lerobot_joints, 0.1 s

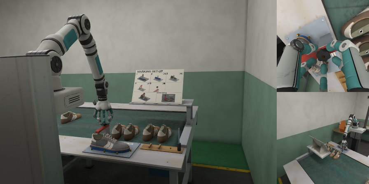R joints -3 51 103 -1 26 84, 573 26 152, 0 -1 -100, 17 -98 1, 46, tips 0 -31 145, 28 -13 146, 20 23 146, -16 27 146, -29 -6 146. Torso joints 892. Base. Camera -626 -634 578, 93 32 -17, 32 -95 -5
{"j1.pos": -3.0, "j2.pos": 51.1, "j3.pos": 102.8, "j4.pos": -0.9, "j5.pos": 26.2, "j6.pos": 83.8, "grip.pos": 29, "thumb_x.pos": 0.0, "thumb_y.pos": -31.3, "thumb_z.pos": 145.3, "index_x.pos": 28.2, "index_y.pos": -12.8, "index_z.pos": 145.6, "middle_x.pos": 20.5, "middle_y.pos": 23.4, "middle_z.pos": 145.7, "ring_x.pos": -16.4, "ring_y.pos": 26.8, "ring_z.pos": 145.8, "little_x.pos": -28.5, "little_y.pos": -6.4, "little_z.pos": 145.8, "t1.pos": 891.7, "forward.pos": 0.0, "left.pos": 0.0, "turn_left.pos": 0.0}

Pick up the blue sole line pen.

{"j1.pos": -3.0, "j2.pos": 49.7, "j3.pos": 103.5, "j4.pos": -0.9, "j5.pos": 27.0, "j6.pos": 83.8, "grip.pos": 35, "thumb_x.pos": 0.0, "thumb_y.pos": -34.8, "thumb_z.pos": 146.8, "index_x.pos": 33.0, "index_y.pos": -11.8, "index_z.pos": 146.7, "middle_x.pos": 21.6, "middle_y.pos": 28.8, "middle_z.pos": 147.0, "ring_x.pos": -20.3, "ring_y.pos": 28.8, "ring_z.pos": 146.9, "little_x.pos": -33.2, "little_y.pos": -9.5, "little_z.pos": 145.8, "t1.pos": 891.6, "forward.pos": -0.1, "left.pos": 0.2, "turn_left.pos": 0.0}
